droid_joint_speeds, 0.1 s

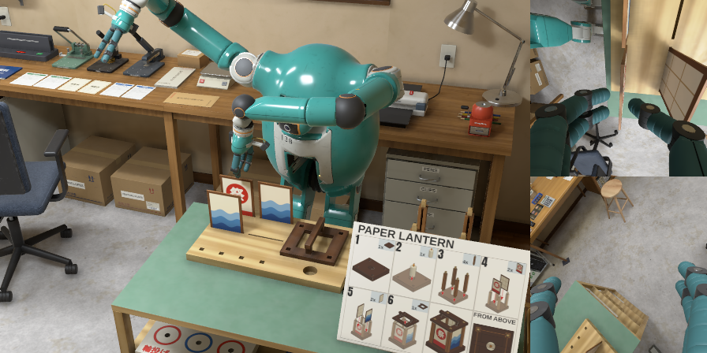R joints 41 120 1 97 -82 87 -25, 405 -522 525, 59 -29 -75, -68 -68 -28, 126, tips 0 -75 146, 12 74 147, -12 74 147. L joints 106 25 -79 94 -74 75 92, 347 -116 193, -12 -16 -98, 99 4 -13, 20, tips 0 20 145, 12 -18 146, -12 -18 146. Torso joints 482. Base. Camera 1924 715 1221, -78 -37 -51, -41 91 -3

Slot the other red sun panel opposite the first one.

[0.00, 0.00, 0.00, 0.00, 0.00, 0.00, 0.00, 0.00, 0.000, 0.000, 0.000, 0.000, 0.000, 0.000, 0.000, 0.000, 0.000, -0.12, -0.03, -0.10, 0.02, -0.13, -0.11, 0.00, 0.84, 0.000, 0.000, 0.000, 0.000, 0.000, 0.000, 0.000, 0.000, 0.000, 0.000, 0.000, 0.000, 0.00]
